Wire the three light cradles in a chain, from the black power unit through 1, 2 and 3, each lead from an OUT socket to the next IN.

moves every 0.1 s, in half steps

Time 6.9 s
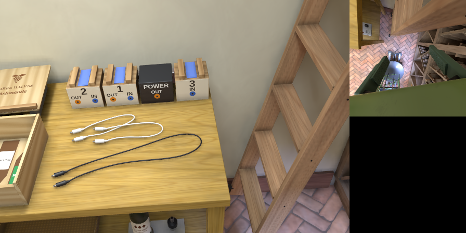C542 R607618423508596528587480545104e598474325

hold
B501500503
B503500512
B505500525
B508500538
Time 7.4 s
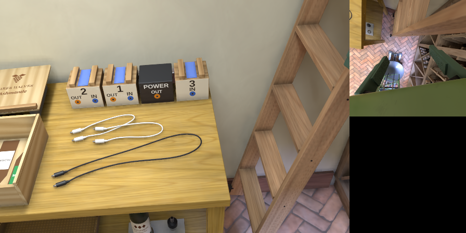C542 R599618425506596528584480550104e596474327

B511500550
B514499559
B515498567
B517497572
B517496576
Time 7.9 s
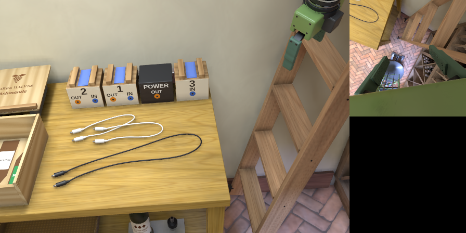C542 R562618429500596529570480568104e583474332

B518496578
B517495578
B516493575
B514493570
B513494563
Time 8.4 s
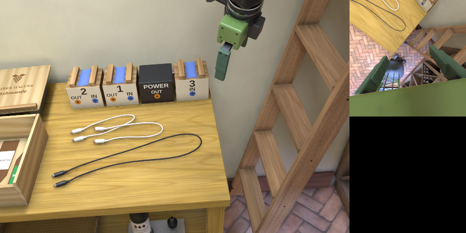C542 R521618423492596528549480585104e567474336

B510494554
B508494543
B506496532
B504497520
hold
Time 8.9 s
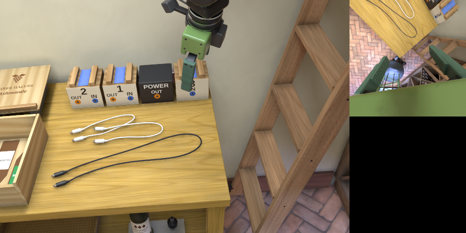C542 R504618417488596527538480590104e560474336

hold
hold
hold
hold
E490500
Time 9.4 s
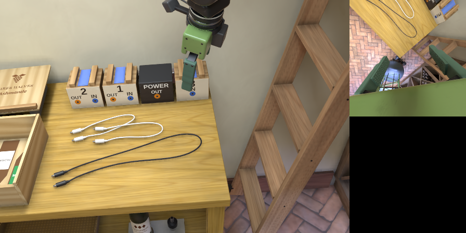C542 R505618417488596527538480590104e560474336

E466500
E437500
E420500
E425500
E451500
